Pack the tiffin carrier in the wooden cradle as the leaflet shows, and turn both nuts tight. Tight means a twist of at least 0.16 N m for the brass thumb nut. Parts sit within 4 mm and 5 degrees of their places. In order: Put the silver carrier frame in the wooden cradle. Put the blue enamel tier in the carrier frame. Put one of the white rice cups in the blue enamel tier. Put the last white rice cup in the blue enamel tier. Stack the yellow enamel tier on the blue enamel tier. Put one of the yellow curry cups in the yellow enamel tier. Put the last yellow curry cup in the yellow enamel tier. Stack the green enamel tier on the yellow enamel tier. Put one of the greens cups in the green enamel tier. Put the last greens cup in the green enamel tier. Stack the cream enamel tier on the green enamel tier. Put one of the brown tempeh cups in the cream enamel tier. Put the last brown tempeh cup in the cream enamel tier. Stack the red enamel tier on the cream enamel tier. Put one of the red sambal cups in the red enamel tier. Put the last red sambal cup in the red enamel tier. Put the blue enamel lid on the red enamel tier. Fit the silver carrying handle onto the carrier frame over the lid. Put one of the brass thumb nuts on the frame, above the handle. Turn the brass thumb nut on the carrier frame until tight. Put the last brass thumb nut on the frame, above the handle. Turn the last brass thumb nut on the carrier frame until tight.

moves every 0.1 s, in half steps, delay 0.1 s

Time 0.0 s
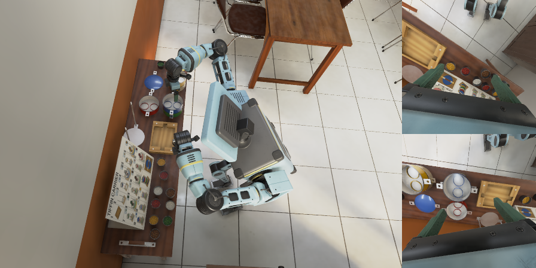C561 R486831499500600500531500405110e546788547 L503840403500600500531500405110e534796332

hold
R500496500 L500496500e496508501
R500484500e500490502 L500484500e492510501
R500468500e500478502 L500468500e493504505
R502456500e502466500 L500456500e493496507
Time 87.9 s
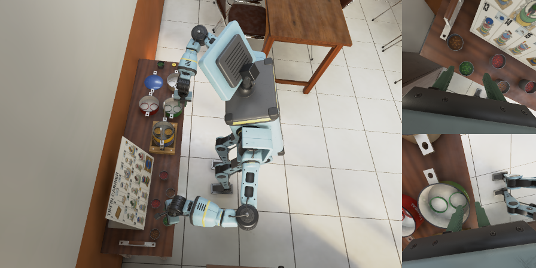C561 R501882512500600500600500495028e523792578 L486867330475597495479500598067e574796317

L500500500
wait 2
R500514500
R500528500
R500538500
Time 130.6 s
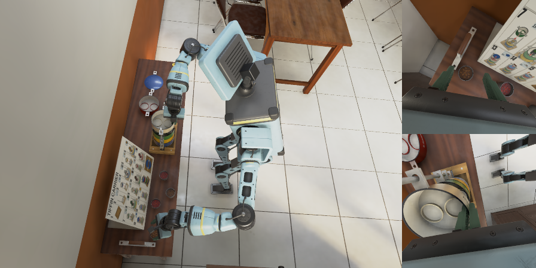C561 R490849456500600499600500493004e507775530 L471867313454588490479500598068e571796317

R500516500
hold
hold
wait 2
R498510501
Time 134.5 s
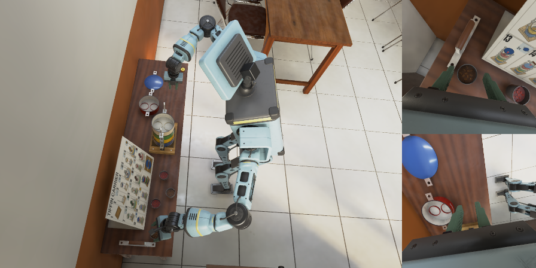C561 R486861530500600500600500496028e532783587 L471882313454588490478500598068e566799318

hold
R500502500
hold
hold
R500500500
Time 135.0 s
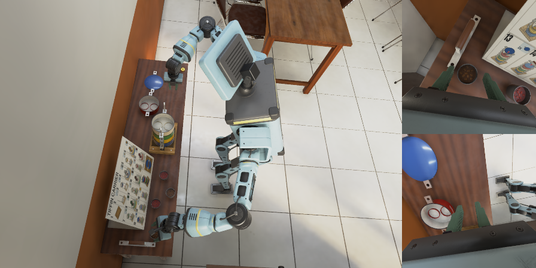C561 R485862530500600500600500495028e532783587 L471882313454588490479500598068e566799318

L500502500
L500518500
L500536500
L499540498498500501500
L499532498
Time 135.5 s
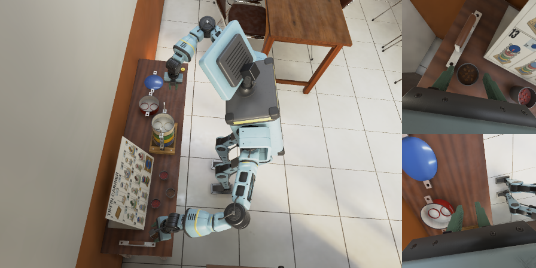C561 R485862530500600500600500495028e532783587 L471888313454588490478500598068e564800319

L498516501
hold
L500500500
hold
L500500500499500498479
hold
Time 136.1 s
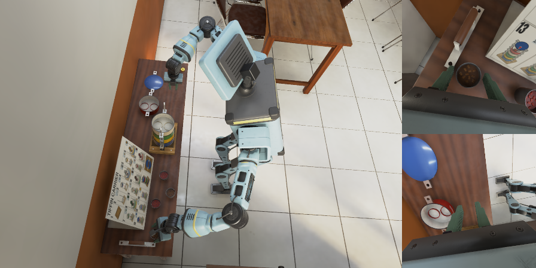C561 R485862530500600500600500495028e532783587 L471890313454588489478501598068e563801319

hold
hold
L500498500
L500486500
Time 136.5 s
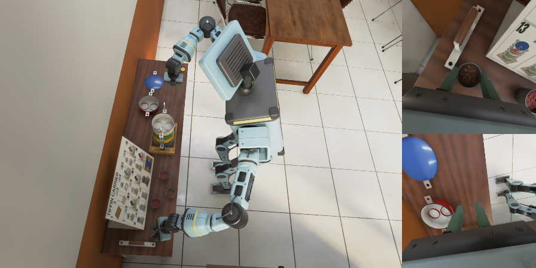C561 R485862530500600500600500495028e532783587 L471890313454588489478501598051e563801319

L501470502501500502495
L503458514
L504454532
L504454560500502500500
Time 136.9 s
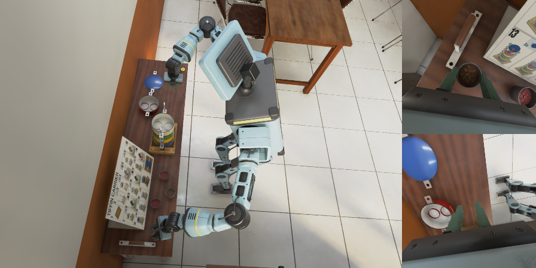C561 R485862530500600500600500495028e532783587 L471883315454588489478500598051e567799318

L507458586502504499500
L508462599500506500500
L510464602499506498500
L510466602
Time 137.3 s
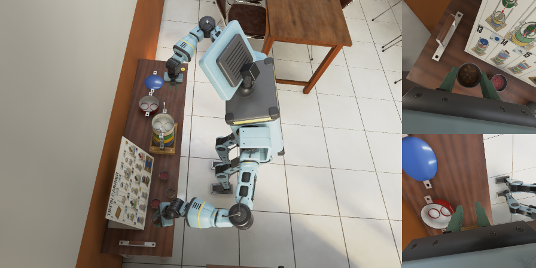C561 R485862530500600500600500495028e532783587 L473874333453588491482501598051e568798318

L510466602502504499500
L509466601502506499500
L509466601500506500500
L509466601500504500500e458496510
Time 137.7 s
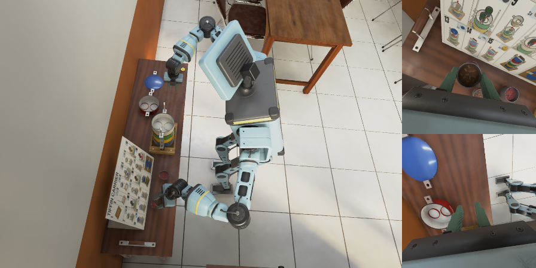C561 R485862530500600500600500495028e532783587 L475866356454588492485501599051e563798319

L509464601502504499500
L509464601500506500500
L510466602500506500500
L509466601500504500500
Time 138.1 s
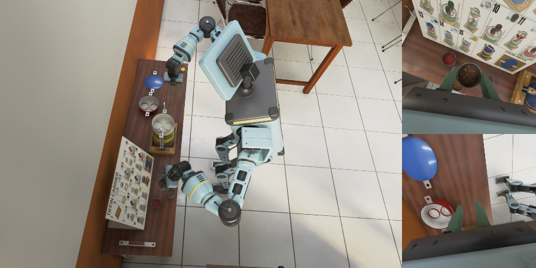C561 R485862530500600500600500495028e532784587 L478858380453588494489501599051e551797323

L509466601502504499500e425492538
L509466601500504500500e420488545
L511466600500504500500e419486553
L510464602500506500500
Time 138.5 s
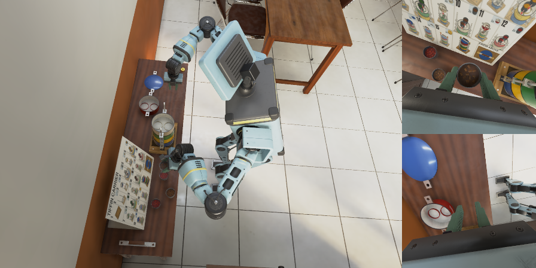C561 R485862530500600500600500495028e532784587 L481850402453588495492501600051e534795332

L509464601500506500500
L509466601500504500500
L509464601502504499500
L509464601502504499500e436476589
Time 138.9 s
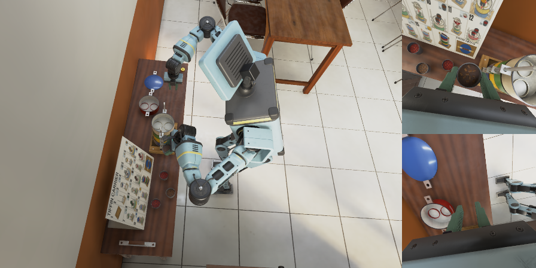C561 R485862530500600500600500495028e532784587 L482843422453588497495501600051e517792349

L509466601500506500500e442470593
L506466600500506500500
L499468599500508500500
L477470593
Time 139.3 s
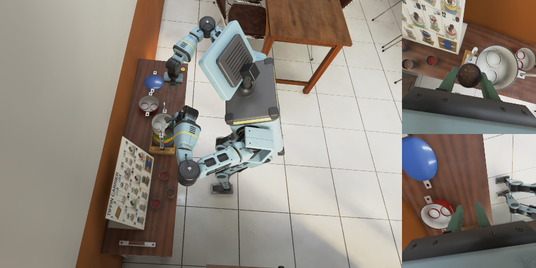C561 R485862530500600500600500495028e532784587 L484835446453588499500501600051e506787369

L453480579501504502500
L431498548503506501500
L420516520
L439530502500504500500
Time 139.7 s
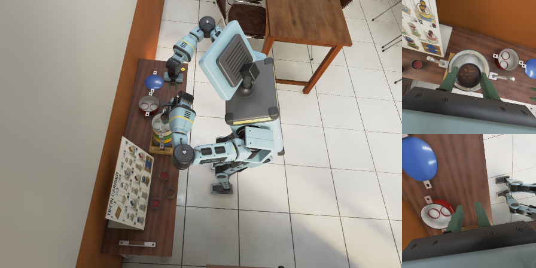C561 R485862530500600500600500495028e532784587 L473833458453588501503500600051e503787380

L469532497
L486520496
hold
hold
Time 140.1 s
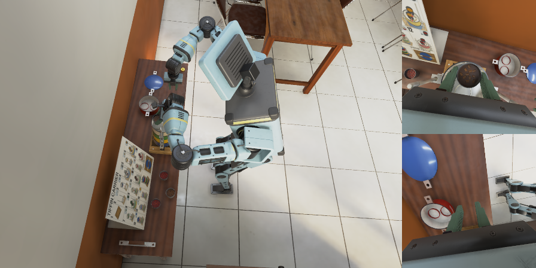C561 R485862530500600500600500495028e532784587 L467838458453588501504501600051e502790380

hold
hold
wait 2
L501524502
L502548503
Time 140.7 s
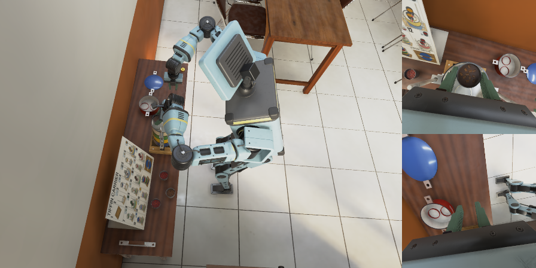C561 R485862530500600500600500495028e532784587 L467842459453588501504500600051e502791380

L500552504
L501542502
L500532500
L500524500
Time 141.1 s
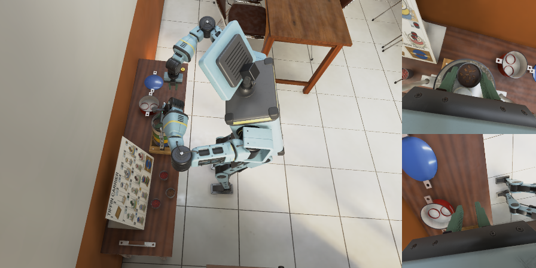C561 R485862530500600500600500495028e532784587 L467850459453588502504500600051e502796381

L500514500
hold
hold
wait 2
L502506499500500500510
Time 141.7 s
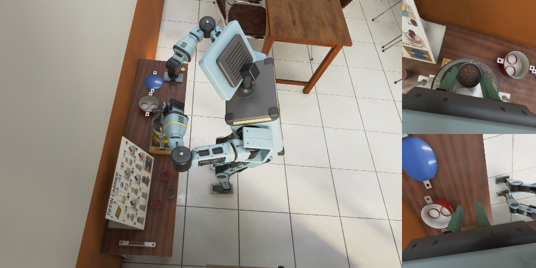C561 R485862530500600500600500495028e532784587 L467851459453588501504501600051e502797381

L502506499500500500507
hold
hold
L500482500
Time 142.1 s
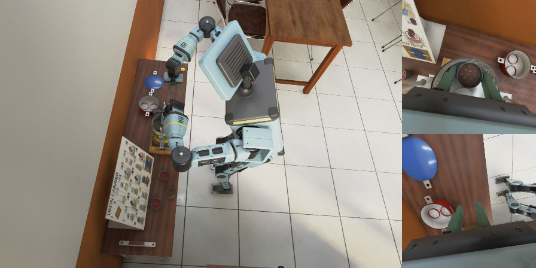C561 R485862530500600500600500495028e532784587 L467852459453588501504501600058e502797381

L498456501e500470500
L503438501e501460497
L510436501e501462497
L531444498501500497500
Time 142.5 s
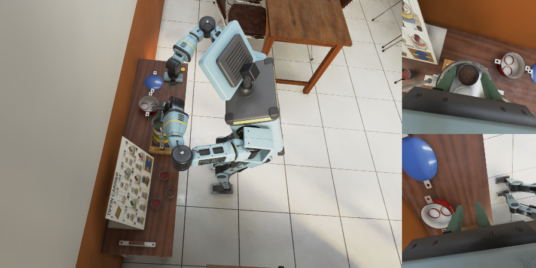C561 R485862530500600500600500495028e532784587 L468840459453588502504501600058e502790381

L563450497500500496500
L579470481499500494500
L577500454499500494500
L558528428501500493510
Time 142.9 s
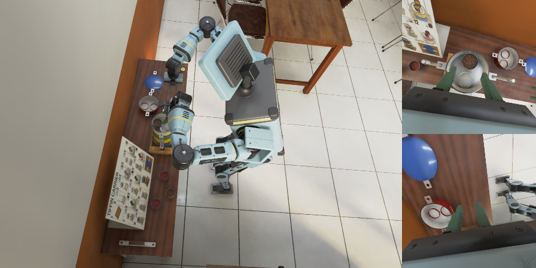C561 R485862530500600500600500495028e532784587 L483834454456590501504501600058e504787375

L533542412501500493500
L516548406500500491500
L506550405500500491500
L503550404499500494500e557520410
